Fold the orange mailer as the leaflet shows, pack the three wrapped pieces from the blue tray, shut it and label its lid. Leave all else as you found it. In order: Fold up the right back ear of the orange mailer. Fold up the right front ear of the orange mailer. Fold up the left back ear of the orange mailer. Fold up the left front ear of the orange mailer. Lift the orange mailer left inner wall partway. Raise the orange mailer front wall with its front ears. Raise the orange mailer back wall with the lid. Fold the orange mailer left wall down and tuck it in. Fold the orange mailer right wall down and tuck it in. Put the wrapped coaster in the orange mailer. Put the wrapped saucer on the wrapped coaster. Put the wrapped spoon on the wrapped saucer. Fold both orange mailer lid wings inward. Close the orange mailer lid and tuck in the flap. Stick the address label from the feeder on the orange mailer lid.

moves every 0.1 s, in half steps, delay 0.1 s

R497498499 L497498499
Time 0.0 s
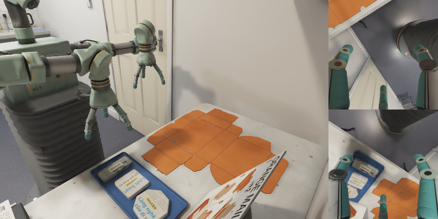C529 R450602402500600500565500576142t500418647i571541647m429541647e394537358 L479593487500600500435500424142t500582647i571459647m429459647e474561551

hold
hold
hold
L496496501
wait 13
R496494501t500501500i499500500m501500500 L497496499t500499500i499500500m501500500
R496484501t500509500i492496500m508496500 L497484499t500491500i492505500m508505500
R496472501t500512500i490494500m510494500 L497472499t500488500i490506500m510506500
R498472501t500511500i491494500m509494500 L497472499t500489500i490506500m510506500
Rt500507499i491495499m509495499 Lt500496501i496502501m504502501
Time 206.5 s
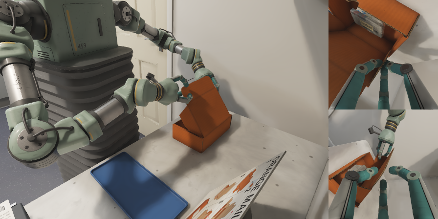C529 R520580426565531570571442460029t500479647i520511647m480511647e430573339 L558603461537562431501574567000t500508646i508495648m494499646e498556560

Rt500506500i495497500m505498500
Rt500506500i495497500m505498500
Rt500506500i495497500m505497500
Rt500506500i495497500m504497500
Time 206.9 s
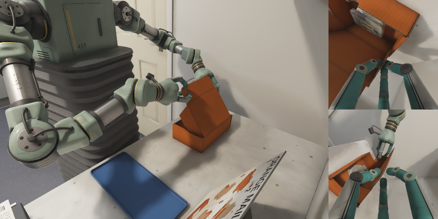C529 R520580426565531570571442460016t500486647i514508647m485509647e430573339 L558603461537562431501574567000t500508646i508495648m494499646e498556560

Rt500501500i495497500m505497500
Ri495497499m505497499
Rt500499499i494497499m505497499
Ri495497499m505497500
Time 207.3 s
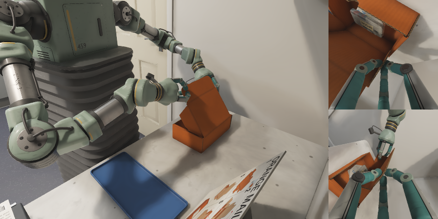C529 R520580426565531570571442460007t500487647i509505647m491506646e430573339 L558603461537562431501574567000t500508646i508495648m494499646e498556560

Ri495497499
Ri496497500m504497500
Rt500510495i488493492m511493492
Rt500520489i477487481m523487482
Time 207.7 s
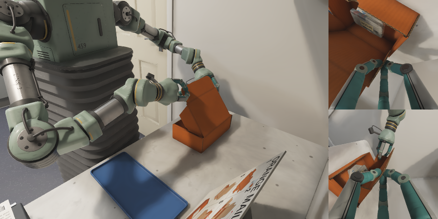C529 R520580426565531570571442460003t500486647i506503648m493503648e430573339 L558603461537562431501574567000t500508646i508495648m494499646e498556560

Rt500527483i469483470m530483471 Lt500486492i478513484m519508487
Ri471483472 Lt500502499i493504495m504500497
Ri471483473m530483473 Lt500535504i525486502m472481504
Lt500552503i547473500m451469502
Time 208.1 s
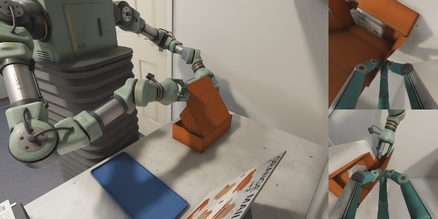C529 R520580426565530569570442460000t500489646i504503646m494503646e430573339 L558603461537562431501574567003t500510646i509494647m493499645e498556560

Lt500552499i548473499m449469500
Lt500530496m469482496
Lt500512497i513493497
Lm497498499
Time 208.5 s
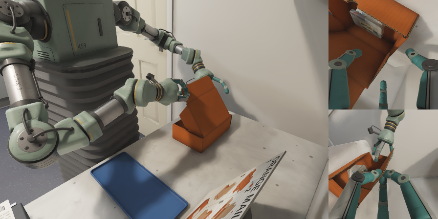C529 R520580426565530569570442459000t500489646i504503646m494503646e430573339 L558604460536563431501574567115t500566647i556468647m443467647e498556559

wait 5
R496498501
L496494501
L488486513500498500500
L479474529500496500500
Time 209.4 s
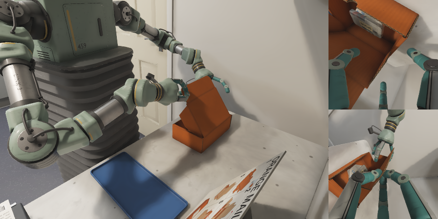C529 R520580426565530569570442459000t500489646i504503646m494503646e429573339 L558603461536563431501574567119t500568646i558467647m442466647e498556559

L483464556
L495458571500500500500
L517464566504512494500
L535472551509524490500
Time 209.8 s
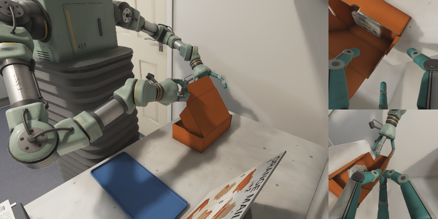C529 R520580426565530569570441459000t500489646i504503646m494503646e430573339 L556600467537563432500574568119t500568646i558467647m442466647e497546565

L550480534511536485500
R497498499 L566484515515552479500
L574488497520566475500
L579490482523578472500
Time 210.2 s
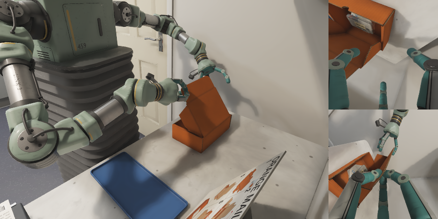C529 R520580426565530569570442459000t500489646i504503646m495503646e430573339 L563597474531565430515569571119t500568646i558467647m442466647e501536566

L580490473525584469500
L581490471525586469500
L578492468526588468500
L570494460526588468500
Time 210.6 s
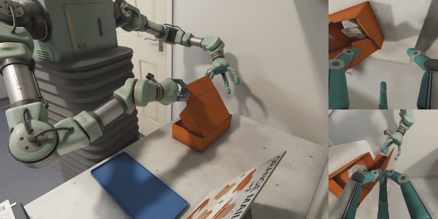C529 R520580426565530569570442459000t500489646i504503646m495503646e429573339 L575596472512570430553556564119t500568646i558467647m442466647e510550552

L559496452528586468500
L542500437528586468500
L527504425528584468500
L514508413528584468500
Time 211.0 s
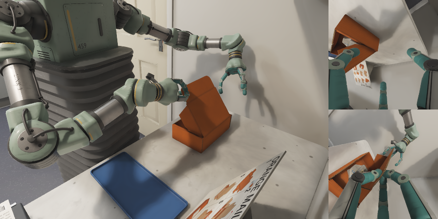C529 R520580426565530569570442459000t500489646i504503646m495503646e429573339 L585597465493579439585537538119t500568646i558467647m442466647e524552530

L504512406528584466500
L499512402528584466500
L496514401528584468500
L495514399528584468500
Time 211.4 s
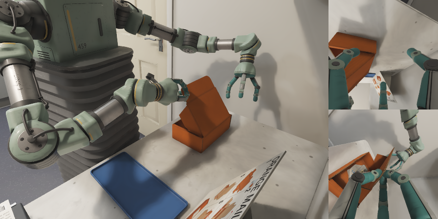C529 R520580426565530569570442459000t500489646i504503646m495503646e429573339 L587599452484588456598518500119t500568646i558467647m442466647e532550509

L493514398526584468500
L485516390526582468500
L471520385525578469500
L445528380520562475500
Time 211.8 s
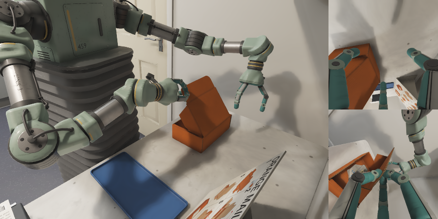C529 R520580426565530569570441459000t500489646i504503646m495503646e429573339 L586602437484596476591505458119t500568646i558467647m442466647e535547488

L420534381514544482500
L398540387
Rm529483473 L388546400
L401556431
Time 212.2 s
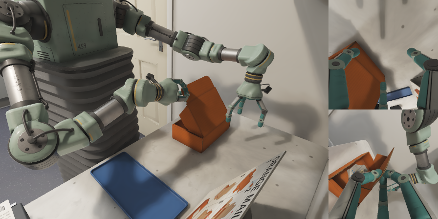C529 R520580426565530569570441459000t500489646i504503646m495503646e429573339 L577608419490599489576500435119t500568646i558467647m442466647e532550475

L421564466
L445560498
L463546510
L479526512
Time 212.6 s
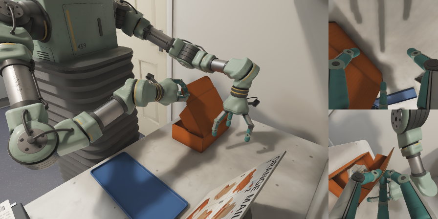C529 R520580426565530569570442459000t500489646i504503646m495503646e429573339 L564617411491599490575500434119t500568646i558467647m442466647e527559474

hold
hold
hold
hold
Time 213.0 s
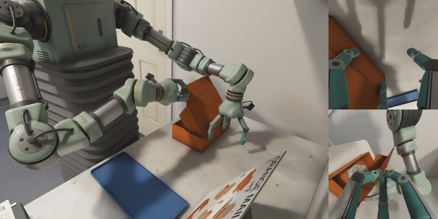C529 R520580426565530569570442459000t500489646i504503646m495503646e429573339 L561621412491599490575500434119t500568646i558467647m442466647e526562476

hold
hold
L501498502
hold
Li500499500
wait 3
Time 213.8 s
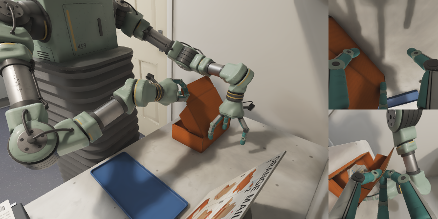C529 R520580426565530569570442459000t500489646i504503646m495503646e429573339 L562621412491599489575500434119t500568646i558466647m442466647e526562476

R496500501494496496500
R494502502489492489500
R491506504479486480500
R489510504472484472500
R489512504468482467500
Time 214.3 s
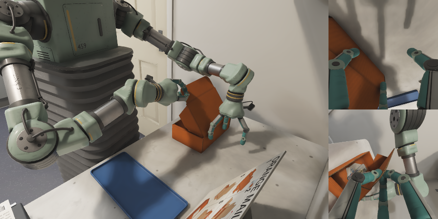C529 R520580426565530570568435466000t500489646i504504646m494503646e430572338 L562621412491599489575500434119t500568646i558466647m442466647e526562476

R489514504467482464500
R491512505466480462500
R491514505463482461500
R493516505463482461500
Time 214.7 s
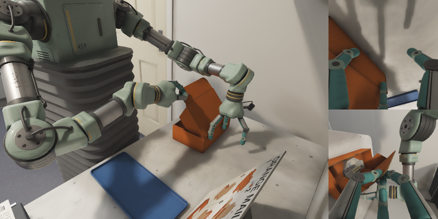C529 R518582427564530571556419484000t500489646i503505646m494502646e430570337 L562621412491599489575500434119t500568646i558466647m442467647e526562476

R493518505463482461500
R495522504464482462500 Lm499498499
R497524503464482462500
R497526503462484463500 Lm498496499
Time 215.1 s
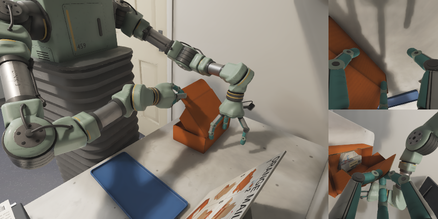C529 R517584428564530571538408504000t500490646i502506646m493502646e430568336 L562621412491599489575500434117t500568646i558466647m444470647e526561476

R497528503461484461500 Lm496494499
R499530503461484461500 Lm496493499
R500534500461484461500 Lm495492499
R502534499461484461500 Lm494491499
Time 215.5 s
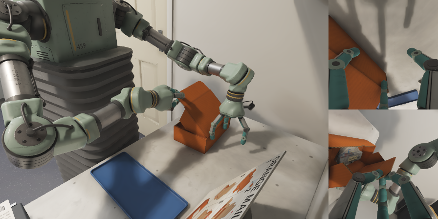C529 R515587429563530571518405524000t500491646i501508645m493502646e431568335 L562621412491599489575500434116t500568646i559467647m445471647e526561476

R504536499461484461500 Lm494489498
R504536499461484461500 L493502503m492487497
R506538498461484461500 Lm491486497
R507540497461484461500 Li499497499m490485496
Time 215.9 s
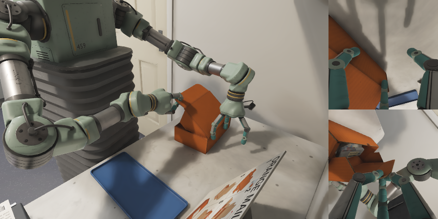C529 R514591430563529572496409541001t500492645i499509644m492502646e431567335 L562620412491599489575500434114t500568646i559468647m446473648e527561476

R509542496461484461500 Lm489483496
R511542496461484461500 Li499496499m488482496
R511542496461484461500 Lm488481495
R509544496460484462500 Li499495500m487480495
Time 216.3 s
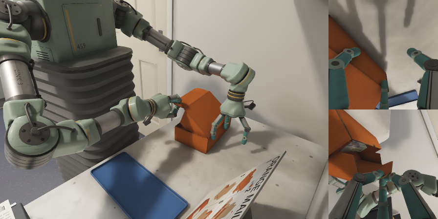C529 R514596430563529572473421555002t500492645i499509644m491504646e431568335 L563620412491599489576500434114t500568646i558468646m445473648e527561476

R507546497462486463500 Li500494500m487479494
R506544500464488469500 Lm487479494
R504538499470490473500 Lm488480494
R502526499478492483500
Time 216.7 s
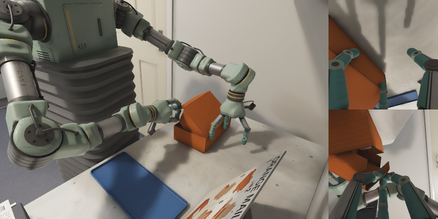C529 R514602430563529572454439565001t500492645i499507644m490505647e431569337 L563621412491599489576500434120t500568646i558465647m440464646e527561476

Rm534480471 Lm492487495
Li501499500m494488496
Ri477480476 Lm494489496
Li501500500m495490496
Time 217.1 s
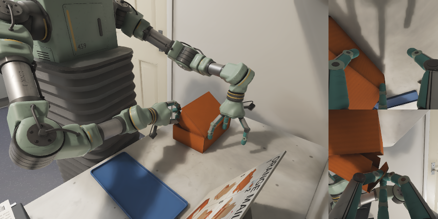C529 R514604431563529572448447567001t500492645i499506644m490506648e431570337 L562621412491599489576500435123t500568646i558464647m438462646e526561476

Li501500500m496491497
R505500496499502503500t500517489i481485483m527484480 Li501500500m496491497
R503490497507506512500t500506497i493494495m510494495 Lm497492497
R503480497518512523500t500499500i501500500m499500500 Li501500500m497493498
R503470497526516535500t500498500i502501500m498501500 Lm497493498
R502462499533518541500t500497500i502501500m497501500 Li501501499m498494498
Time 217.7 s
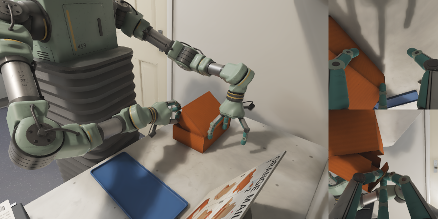C529 R514603430563530571454440566004t500491645i500508645m489507648e431569337 L562621412491599489576500435123t500568646i559465647m439463645e526561476

R502460499536518542500t500495500i503500500m497501499 Li500501500m499495499
R504458499536518544500t500487501i516505501m490504498
R505458496538518543500t500479501i527510500m482508497 Lm500497500
R505458496538518543500t500478501i533513499m480510499 Lm501498500
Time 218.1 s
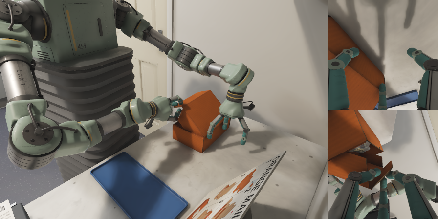C529 R515598430563531571475421556021t500481646i510513645m483510647e432568336 L562621412491599489575500434123t500568646i559466647m438461645e526562476

R505460496538518543500i530510498m488507500 Lm502500500
R508460493537518541500t500489500i517503499 Lm503500501
R508460493537518541500t500493500i500497501 Lm503501501
R508462493535518540500t500499500i492496502 Lm502502501
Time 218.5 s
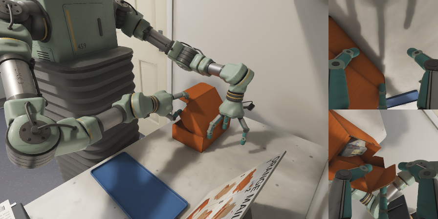C529 R516592429563531571499408540065t500462646i541522644m468519646e432567335 L562621412491599490575500434122t500568646i559466647m440462646e526562476

R506466493532516537500t500502500 Lm502503501
R504470494527514532500i495498501 Lm501504501
R500472489525512527500
R493476481522510524500 Lm500502500
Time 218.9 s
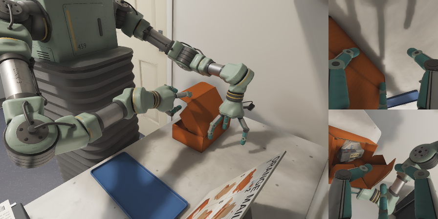C529 R517587428563531571520405523059t500462646i533519646m468519646e432566335 L562621412491599490575500434120t500568646i559466647m442465647e526562477

R479480467519510521500
R469480454516508520500
R471470453514514531500
R483454457515520545500
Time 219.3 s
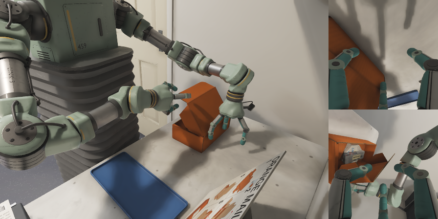C529 R514584422563531571532406512058t500463646i532518646m468519646e429564332 L562621412491599490575500434119t500568646i559466647m442466647e526562477

R500438468517528562500
R517430476520534574500
R536436494520536580500
R553446516519538583500
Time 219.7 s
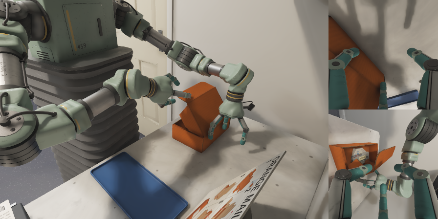C529 R515576417561544565561421497058t500463646i532518646m468519646e430557327 L562621412491599490575500434119t500568646i559466647m442466647e526562476

R579468543520538585500
R595486564518536581500
R595498568517532571500
R580502561513526555500
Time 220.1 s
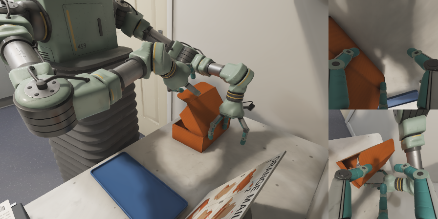C529 R527572422550562561586455476058t500463646i532518646m468519646e448544333 L562621412491599490575500434119t500568646i559466647m442466647e526562476

R552500540507516536500
hold
hold
R498496501501502502500
